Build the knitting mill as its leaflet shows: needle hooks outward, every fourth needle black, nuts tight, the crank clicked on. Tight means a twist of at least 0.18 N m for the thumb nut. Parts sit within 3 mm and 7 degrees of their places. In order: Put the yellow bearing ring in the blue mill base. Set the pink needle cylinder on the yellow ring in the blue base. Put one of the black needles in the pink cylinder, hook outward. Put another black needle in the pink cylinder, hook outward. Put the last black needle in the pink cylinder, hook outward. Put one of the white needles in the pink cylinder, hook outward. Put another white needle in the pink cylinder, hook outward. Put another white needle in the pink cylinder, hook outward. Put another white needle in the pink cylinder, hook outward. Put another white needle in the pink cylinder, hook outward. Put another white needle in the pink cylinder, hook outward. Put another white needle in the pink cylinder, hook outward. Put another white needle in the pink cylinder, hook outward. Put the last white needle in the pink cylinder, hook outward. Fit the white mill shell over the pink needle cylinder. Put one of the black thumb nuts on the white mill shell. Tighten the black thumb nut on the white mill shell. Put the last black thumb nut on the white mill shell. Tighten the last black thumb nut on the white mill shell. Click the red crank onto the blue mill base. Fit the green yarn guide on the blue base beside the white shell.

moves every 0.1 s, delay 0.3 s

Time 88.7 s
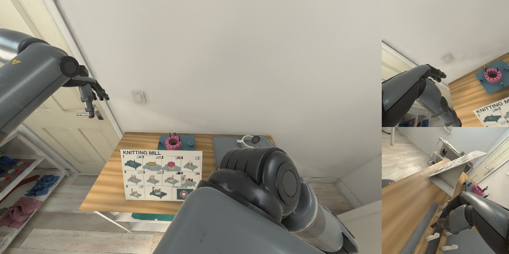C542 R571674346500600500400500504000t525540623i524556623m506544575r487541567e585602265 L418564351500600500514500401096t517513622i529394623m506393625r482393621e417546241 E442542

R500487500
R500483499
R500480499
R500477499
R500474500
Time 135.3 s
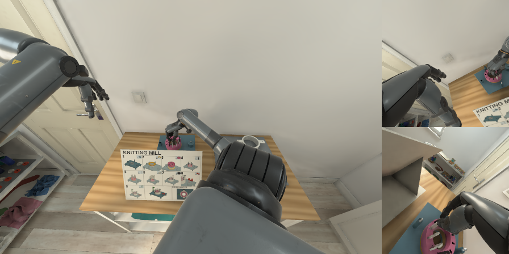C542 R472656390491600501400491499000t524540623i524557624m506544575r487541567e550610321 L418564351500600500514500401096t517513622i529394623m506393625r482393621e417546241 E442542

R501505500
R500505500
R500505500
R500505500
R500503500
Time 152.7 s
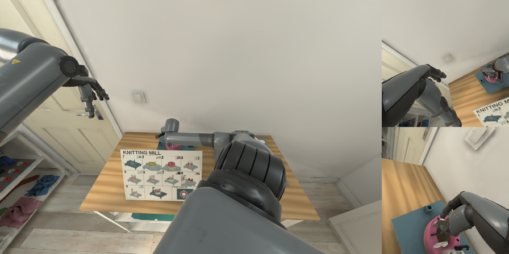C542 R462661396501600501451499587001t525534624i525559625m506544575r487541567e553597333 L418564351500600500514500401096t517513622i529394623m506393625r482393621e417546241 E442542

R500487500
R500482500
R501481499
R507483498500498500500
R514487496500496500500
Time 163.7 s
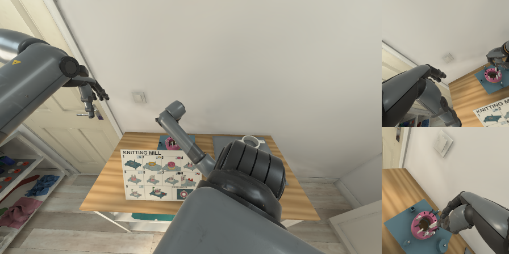C542 R471630394500600500480501598000t525539624i524555623m506544575r487541567e526621310 L418565351500600500514500401096t517513622i529394623m506393625r482393621e418546241 E442542

hold
hold
hold
R499500500
Re506499504
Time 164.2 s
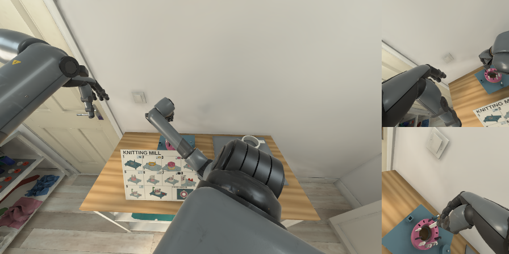C542 R466630397501600500486501599000t525539624i524555623m506544575r487541567e522620312 L418564351500600500514500401096t517513622i529394623m506393625r482393621e417546241 E442542

Re519494512
Re529489519
Re532485521
Re531483522
Re529480521
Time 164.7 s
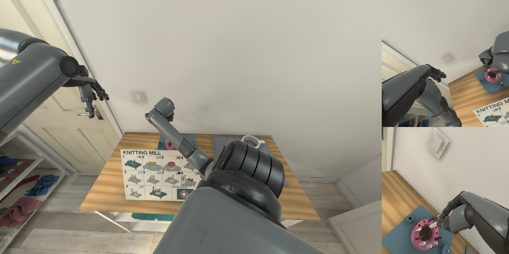C542 R466630397501600500486500599000t525539624i524555623m506544575r487541567e530617317 L418564351500600500514500401096t517513622i529394623m506393625r482393621e418546241 E442542

Re527477521
R499499500e525474521
R500499500500500501500e523472520
Re518474517
hold
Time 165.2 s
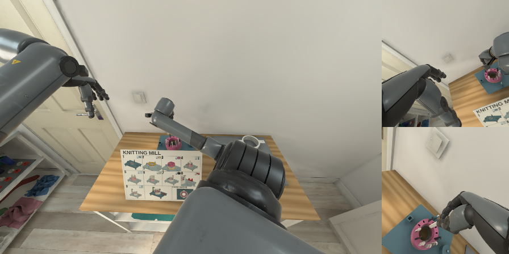C542 R466630397501600500486501599000t525539624i524555623m506544575r487541567e545606328 L418564351500600500514500401096t517513622i529394623m506393625r482393621e417546241 E442542

R500499500500500500500
hold
hold
hold
R492507505500504500500
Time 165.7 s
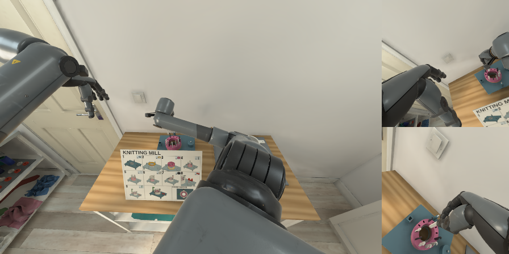C542 R466630397501600500487501599000t525539624i524555623m506544575r487541567e549599333 L418564351500600500514500401096t517513622i529394623m506393625r482393621e417546241 E442542

R484517509500508500500
R484533509500507500500
R489545506500504500500e487509496
R495543502501502500500e494508494
R500530500
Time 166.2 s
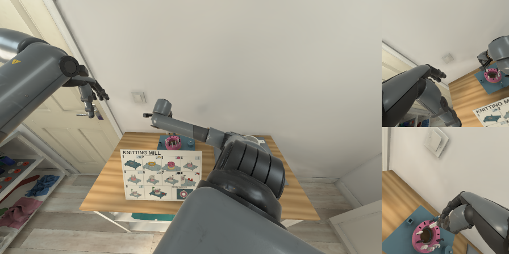C542 R462635399501600499494501600000t525539624i524555623m506544575r487541567e542601333 L418564351500600500514500401096t517513622i529394623m506393625r482393621e417546241 E442542

R502516499
hold
hold
hold
hold
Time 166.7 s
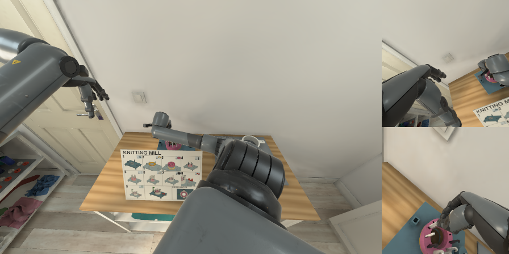C542 R460651401501600500496500600000t525539624i524555623m506544575r487541567e540604331 L418564351500600500514500401096t517513622i529394623m506393625r482393621e417546241 E442542

hold
hold
hold
R500500499499500500500
R500500500498500500500
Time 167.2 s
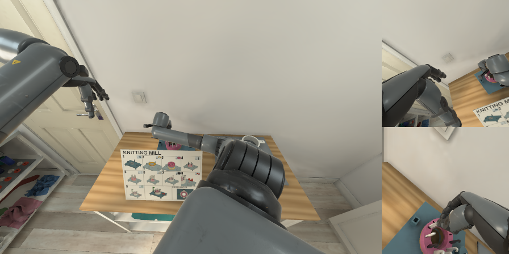C542 R460651400501600500496500600000t525539624i524555623m506544575r487541567e540604331 L418565351500600500514500401096t517513622i529394623m506393625r482393621e417546241 E442542

R499501501497500500500
R500502501
R500503500
R500503500
R500502500
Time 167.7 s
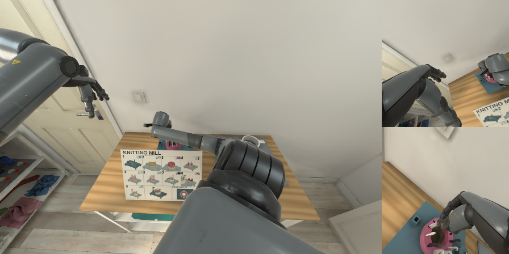C542 R460652401501600497496503600000t525539624i524555623m506544575r487541567e540604331 L418564351500600500514500401096t517513622i529394623m506393625r482393621e417546241 E442542

R500501500
R500501499
R500502499
R500502500
R500504500
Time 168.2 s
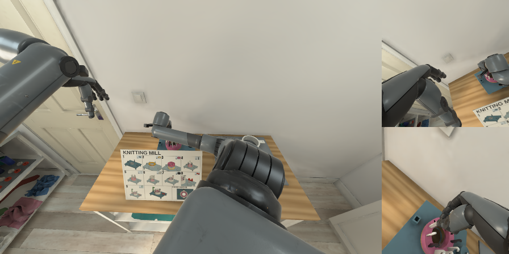C542 R460653401501600497496503600000t525539624i524555623m506544575r487541567e539604331 L418564351500600500514500401096t517513622i529394623m506393625r482393621e417546241 E442542

R500505500
R501505500
R500505500
R500506499
R500506499
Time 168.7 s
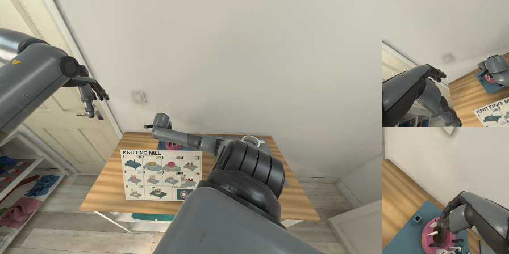C542 R460655401501600497496503600000t525539624i524555623m506544575r487541567e539605331 L418564351500600500514500401096t517513622i529394623m506393625r482393621e417546241 E442542

R500505500
R500505500
R500505500
R500506499
R500506499
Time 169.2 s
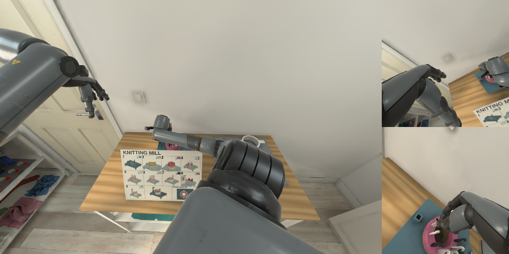C542 R460658401501600497496503600000t525539624i524555623m506544575r487541567e538606330 L418564351500600500514500401096t517513622i529394623m506393625r482393621e417546241 E442542

R500506500
R500504500
R500502500
hold
hold
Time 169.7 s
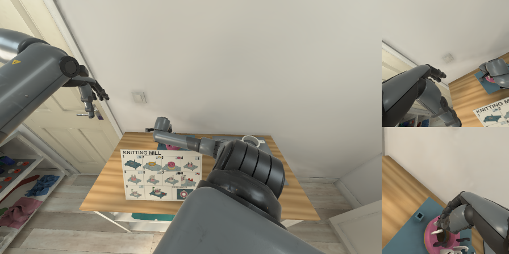C542 R460661401501600497496503600000t525539624i524555623m506544575r487541567e538606329 L418564351500600500514500401096t517513622i529394623m506393625r482393621e417546241 E442542

Rt500497500i500503500
Rt500496500
hold
Rt500497500i500503500
Rt500499500i500502501
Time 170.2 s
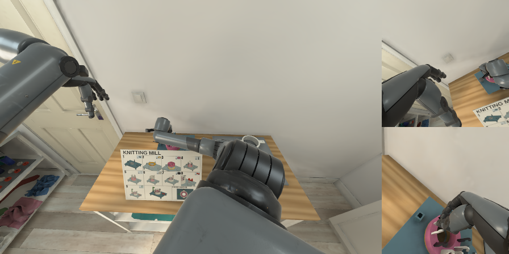C542 R460661401501600497496503600000t525537624i524557623m506544575r487541567e538606329 L418564351500600500514500401096t517513622i529394623m506393625r482393621e417546241 E442542

Ri500501501
Ri500499500
Ri500499500
hold
hold
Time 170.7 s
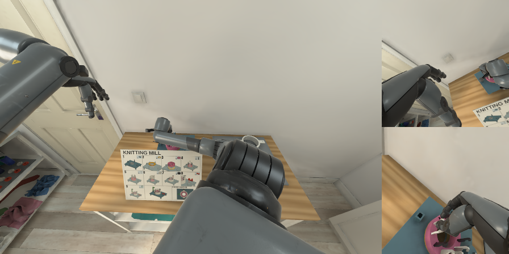C542 R460661401501600497496503600001t524534624i525559624m506544575r487541567e538606329 L418564351500600500514500401096t517513622i529394623m506393625r482393621e417546241 E442542

R500493500
R500487500
R500483500
R501481500
R505479501500496499500
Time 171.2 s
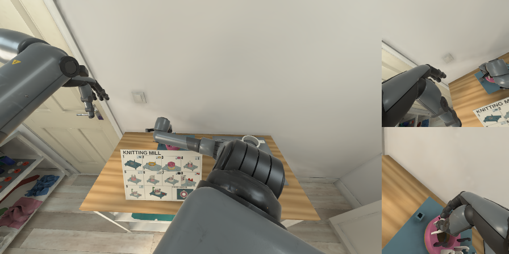C542 R460659401501600497496503600001t524534624i525559624m506544575r487541567e538606330 L418565351500600500514500401096t517513622i529394623m506393625r482393621e417546241 E442542

R512477504500490499500e520487507
R526473509499480500500e537478507
R538468513499471501500e550470504
R544464514500466501500
R546464513500464500500
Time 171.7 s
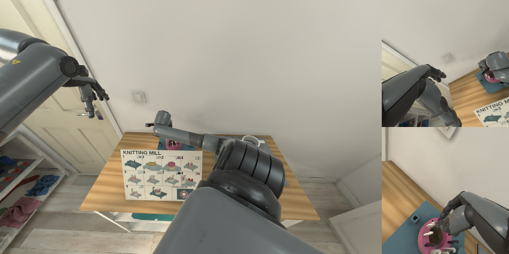C542 R464648402502600497486503599001t525534624i525559624m506544575r487541567e548600332 L418564351500600500514500401096t517513622i529394623m506393625r482393621e418546241 E442542

R550470507500464500500
R553478500500466501500
R554491490500470501500
R554502481500474501500
R553513474499480500500
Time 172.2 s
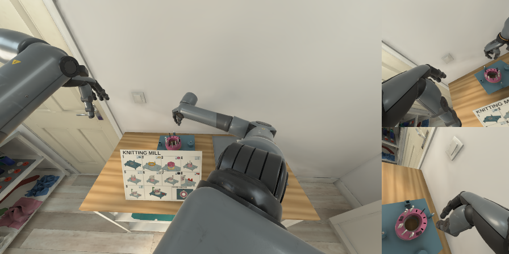C542 R492631408503600499425503567001t525534624i525559624m506544575r487541567e573580330 L418565351500600500514500401096t517513622i529394623m506393625r482393621e417546241 E442542

R551520470499485500500
R547525468499488500500
R544527466499490500500
R543528465499491500500
R543528465499491500500
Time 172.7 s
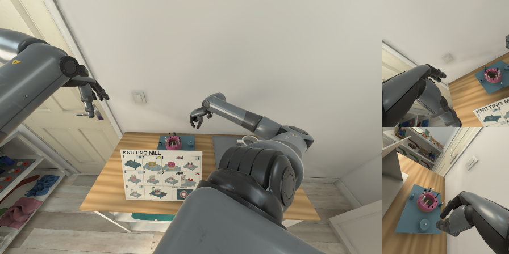C542 R516636396501600501407501538001t525534624i525559624m506544575r487541567e588581313 L418564351500600500514500401096t517513622i529394623m506393625r482393621e417546241 E442542

R543528466499491500500
R543527466499491500500
R542527466499491500500
R542526466500491499500e501510469
R541526467500491500500e499511472
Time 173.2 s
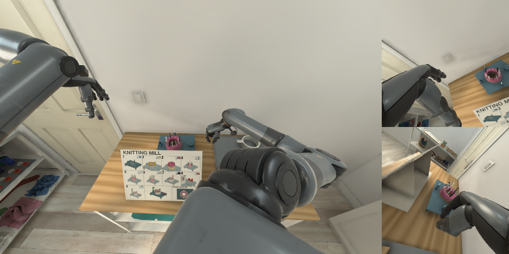C542 R539650378501600500402501521001t525534624i525559624m506544575r487541567e595584293 L418564351500600500514500401096t517513622i529394623m506393625r482393621e417546241 E442542

R537525469499491500500e497512476
R527522478499493500500e493515484
R515518488e493512492
R506511495e497505498
R501504499500499499500e500501500
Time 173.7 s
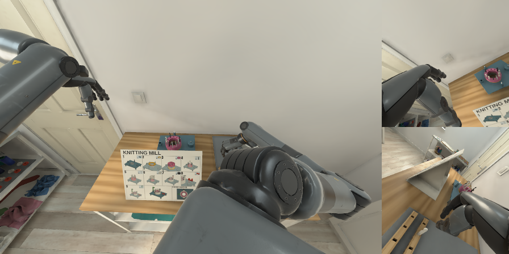C542 R562665360500600500400500504001t525534624i525559624m506544575r487541567e594590279 L418564351500600500514500401096t517513622i529394623m506393625r482393621e417546241 E442542

hold
hold
hold
hold
Rt500497500i500503500
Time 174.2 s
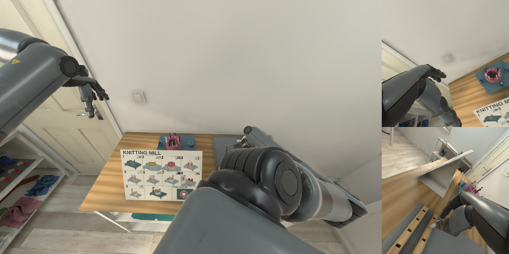C542 R563668358500600500400500502001t525534624i525559624m506544575r487541567e594591278 L418564351500600500514500401096t517513622i529394623m506393625r482393621e417546241 E442542

hold
Rt500497500i500504501
hold
Ri500501500
hold
hold
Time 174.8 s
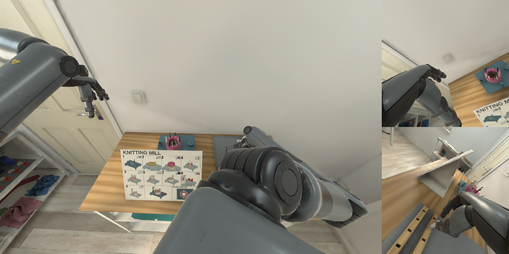C542 R563668359501600500400501502006t524531624i525563625m506544575r487541567e593591279 L418564351500600500514500401096t517513622i529394623m506393625r482393621e417546241 E442542

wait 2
R499505500500501500500
R498511501
R499514500
R500513500
R500508500
hold
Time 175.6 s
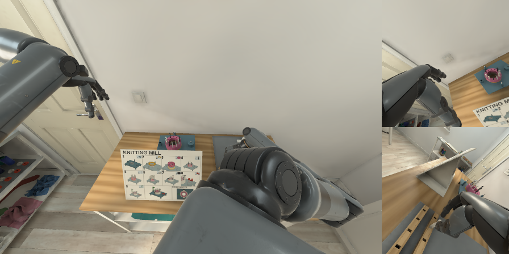C542 R563671359500600500400500503006t524531624i525562624m506544575r487541567e592593279 L418564351500600500514500401096t517513622i529394623m506393625r482393621e417546241 E442542

hold
hold
Rt500506500i500495499
hold
Rt500506500i500495499
Rt500504499i499495498
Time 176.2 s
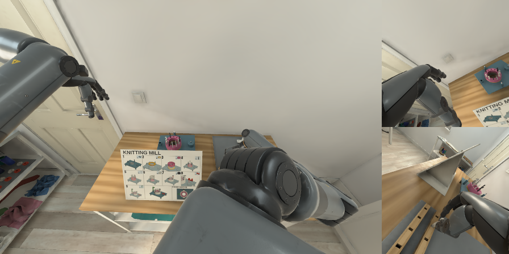C542 R563674359501600500400501503002t524533624i525560624m506544575r487541567e592594280 L418564351500600500514500401096t517513622i529394623m506393625r482393621e417546241 E442542

Ri500495498
Rt500502500
Rt500504499
Rt501506499i500497500
Rt501507498
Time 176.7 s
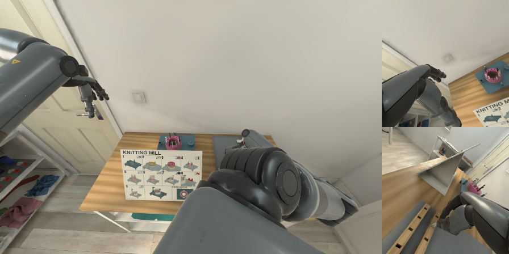C542 R563674359501600500400501503000t524537624i524555622m506544575r487541567e592594280 L418564351500600500514500401096t517513622i529394623m506393625r482393621e417546241 E442542

Rt501507498
Rt500506498i499495498
Rt500504498
R500499500
R500496500
R500492500
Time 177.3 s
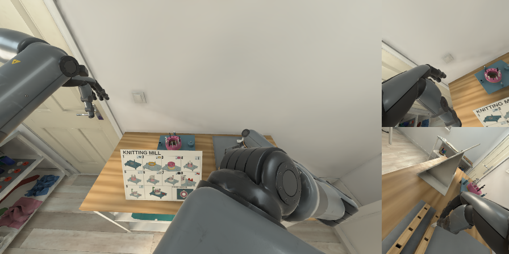C542 R563674359501600500400501503000t525539624i524556623m506544575r487541567e592594280 L418564351500600500514500401096t517513622i529394623m506393625r482393621e417546241 E442542

R500487500
R500482499500500501500
R500479499
R500477500
R499475500e501497495
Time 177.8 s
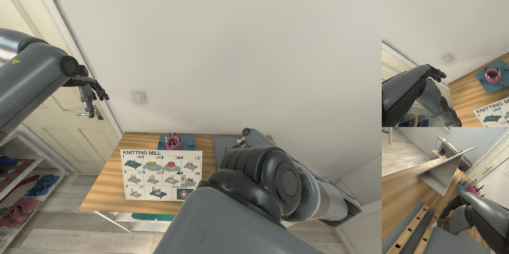C542 R563668359500600500400500503000t524538623i524555623m506544575r487541567e593592278 L418564351500600500514500401096t517513622i529394623m506393625r482393621e417546241 E442542

R496473502500501500500e498503495
R484473512500504500500e497505503
R470473524500508500500
R459478532500510500500
R453484536500512500500
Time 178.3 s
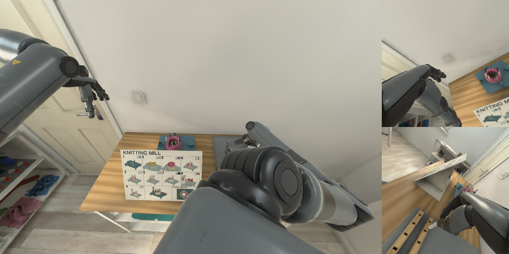C542 R561656360500600500400500505000t524538623i524555623m506544575r487541567e593591277 L418565351500600500514500401096t517513622i529394623m506393625r482393621e417546241 E442542

R452486537500513500500
R452486536500514500500
R450486534501517500500
R449486531501520500500
R447486529501525500500
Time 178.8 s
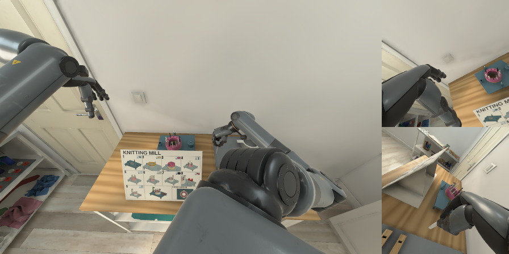C542 R536645379500600499404501528000t524538623i524555623m506544575r487541567e589595292 L418565351500600500514500401096t517513622i529394623m506393625r482393621e417546241 E442542

R446486527501529500500
R445487523501533500500e468521523
R445487520501537500500
R446488516501540500500
R448488513502541500500
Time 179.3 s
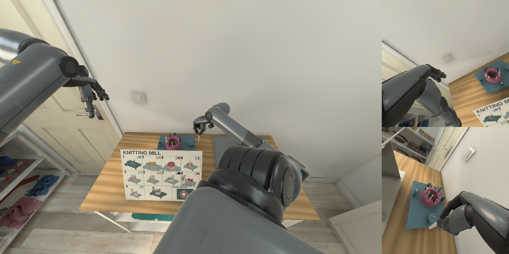C542 R510638394501600499424501565000t524538623i524555623m506544575r487541567e577602308 L418564351500600500514500401096t517513622i529394623m506393625r482393621e417546241 E442542

R450489511501541499500
R451489510501540499500
R451490510501540499500
R453494510500539499500
R460508508500533500500
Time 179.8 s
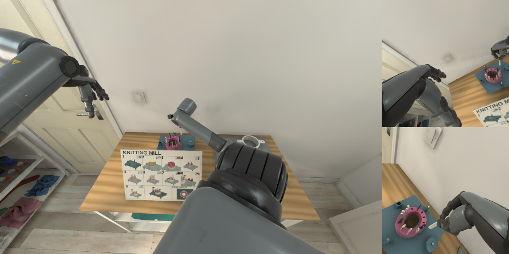C542 R482632402501600500488500599000t524539623i524555623m506544575r487541567e546611322 L418564351500600500514500401096t517513622i529394623m506393625r482393621e417546241 E442542

R469524505501525500500
R483536502501514499500
R495539500
R501536499500501500500
R502527500
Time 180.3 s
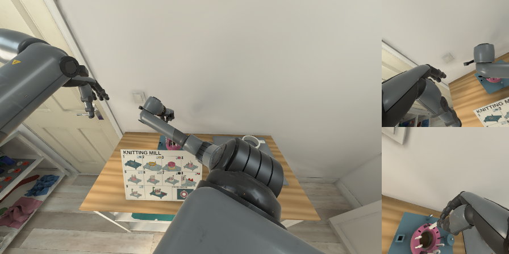C542 R461638406502600500546499589000t524539623i524555623m506544575r487541567e517609327 L418565351500600500514500401096t517513622i529394623m506393625r482393621e418546241 E442542

R500515500
hold
R500500499
hold
hold
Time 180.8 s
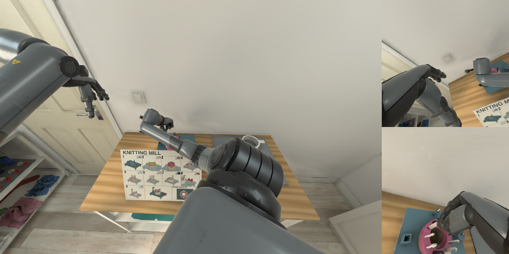C542 R461651406502600500547499588000t524539623i524555623m506544575r487541567e516611324 L418564351500600500514500401096t517513622i529394623m506393625r482393621e417546241 E442542

hold
hold
hold
R499499500e506496506
Re513490513
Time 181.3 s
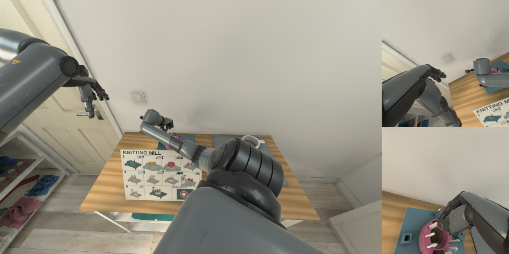C542 R461651406502600500547499588000t524539623i524555623m506544575r487541567e517611324 L418564351500600500514500401096t517513622i529394623m506393625r482393621e417546241 E442542

Re516486517
Re516484518
Re515483518
Re512485514
hold
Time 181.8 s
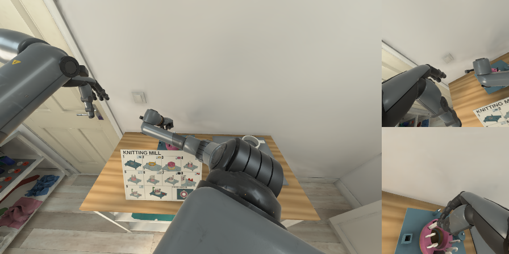C542 R461651406502600500547499588000t524539623i524555623m506544575r487541567e523606331 L418565351500600500514500401096t517513622i529394623m506393625r482393621e417546241 E442542

hold
hold
hold
R500500500
R500501500501499498500
R499502500
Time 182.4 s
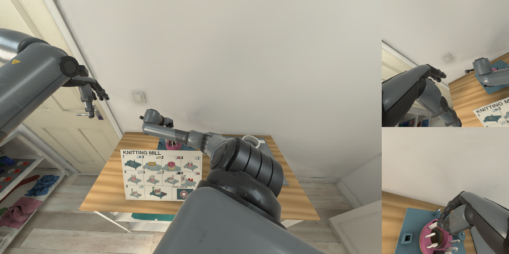C542 R461650406502600500547499588000t524539623i524555623m506544575r487541567e525602335 L418564351500600500514500401096t517513622i529394623m506393625r482393621e417546241 E442542

R499503500501499499500
R500503500
R501503500
hold
R500501500
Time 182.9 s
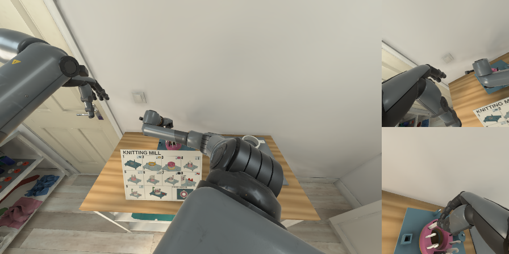C542 R461652406504600501546497589000t524539623i524555623m506544575r487541567e525602335 L418564351500600500514500401096t517513622i529394623m506393625r482393621e417546241 E442542

R500501499
R500502499
R500503500
R500504500
R499505500
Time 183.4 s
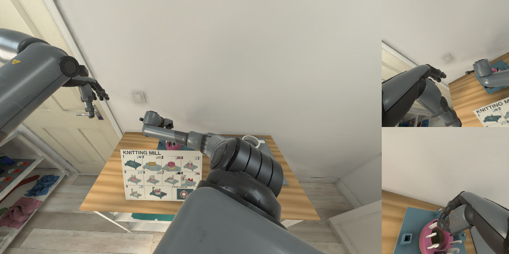C542 R461653406504600501546497589000t524539623i524555623m506544575r487541567e525602334 L418564351500600500514500401096t517513622i529394623m506393625r482393621e417546241 E442542

R500506500
R500505500
R500505499
R500505499
R500506500
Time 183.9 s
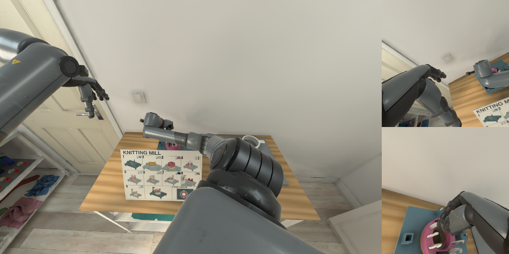C542 R461655406504600501546497589000t524539623i524555623m506544575r487541567e524603334 L418564351500600500514500401096t517513622i529394623m506393625r482393621e417546241 E442542

R500506500
R500505500
R500505500
R500505500
R500505499
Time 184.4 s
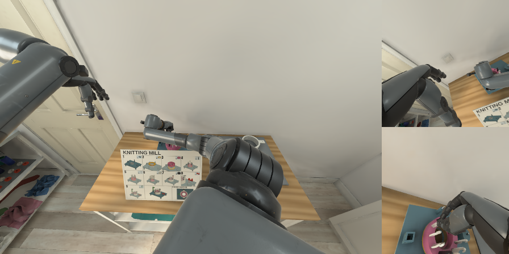C542 R461659406504600501546497589000t524539623i524555623m506544575r487541567e524603333 L418564351500600500514500401096t517513622i529394623m506393625r482393621e417546241 E442542

R500504499
hold
hold
hold
Rt500498500i500503500
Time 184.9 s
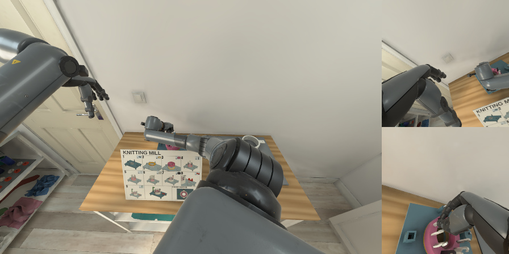C542 R461661406504600501546497589000t524539623i524555623m506544575r487541567e523604333 L418564351500600500514500401096t517513622i529394623m506393625r482393621e417546241 E442542

Rt501497500
Rt501496500
Rt500498500i500503500
Ri500502501
Ri500500501
Rt500500501i500498500
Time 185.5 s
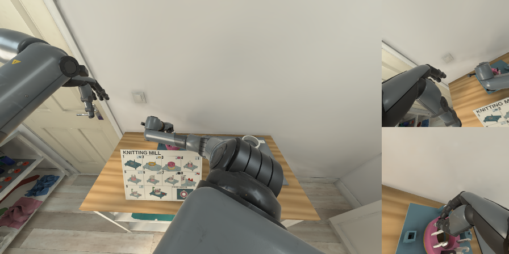C542 R461661406504600501546497589000t525535623i525558623m506544575r487541567e523604333 L418564351500600500514500401096t517513622i529394623m506393625r482393621e417546241 E442542

Ri500498500
hold
hold
Ri500501501
hold
R501499500
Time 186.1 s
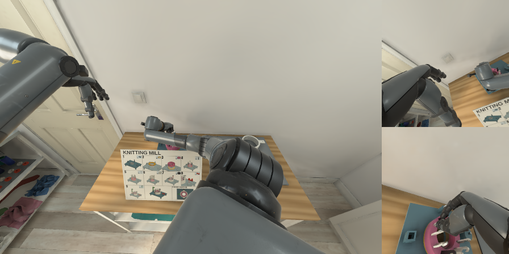C542 R461661406504600501546497589000t525535624i524558624m506544575r487541567e523604333 L418564351500600500514500401096t517513622i529394623m506393625r482393621e417546241 E442542

R500494500
R500487500
R500482500
R502481499e505494505
R509483497500502500500e511495504
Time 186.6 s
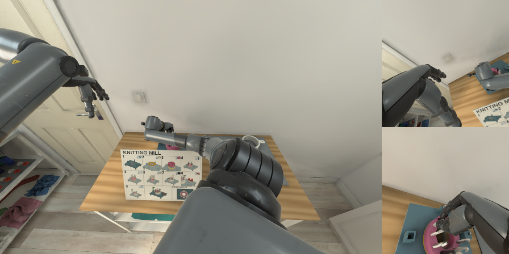C542 R461659406504600501546497589000t525535624i525559625m506544575r487541567e524604333 L418564351500600500514500401096t517513622i529394623m506393625r482393621e417546241 E442542

R520485494500505500500
R537489490500509500500
R552492485499512500500
R560494482499514501500
R562494482500514501500e546502484
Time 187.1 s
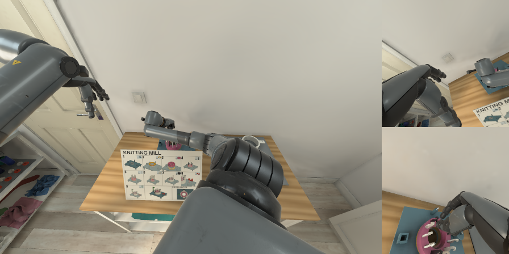C542 R467650404503600502550497586000t525535624i525559625m506544575r487541567e533603334 L418565351500600500514500401096t517513622i529394623m506393625r482393621e418546241 E442542

R562494482500514500500e544500482
R561494481499515499500e541500479
R560496479499515499500e539500475
R560498478500515500500e537500471
R560501476500515500500e535500467
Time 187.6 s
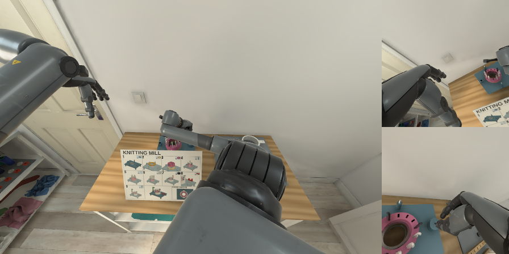C542 R502646394502600500573498569000t525535624i525559625m506544575r487541567e557604324 L418564351500600500514500401096t517513622i529394623m506393625r482393621e417546241 E442542

R560504474500515500500e533499464
R558507472500514500500e530498461
R556510470499514500500e527498459
R554513467499514499500e523497458
R552515466500514499500e520495456
